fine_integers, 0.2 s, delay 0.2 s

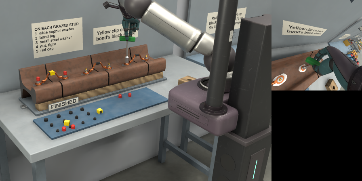R 685 -52 1036, -1 0 -100, 65 -76 0, 14, tips 14 33 124, 24 62 125, 6 63 125, -10 43 56, -22 42 51. Base. Camera -711 1003 1539, 71 -57 -41, -61 -79 4
68511,-5201,103601,29451,10905,-101,1402,1395,3319,12375,2362,6163,12496,647,6279,12477,-993,4275,5569,-2176,4169,5106,0,0,0

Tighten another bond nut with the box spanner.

68441,-5150,104248,29450,10841,-107,0,1852,6228,11165,2086,4709,11976,540,4873,11876,-1007,4257,5579,-2108,4091,5171,-19,-5,0
